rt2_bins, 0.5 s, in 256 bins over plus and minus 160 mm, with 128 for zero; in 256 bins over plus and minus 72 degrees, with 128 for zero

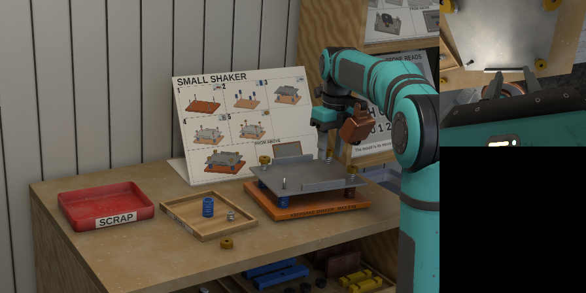R 575 -398 151, 0 1 -100, -21 -98 -1, 43. Camera -315 905 762, 65 -67 -36, -71 -71 3

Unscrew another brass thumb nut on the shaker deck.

0 114 96 111 127 128 107 155
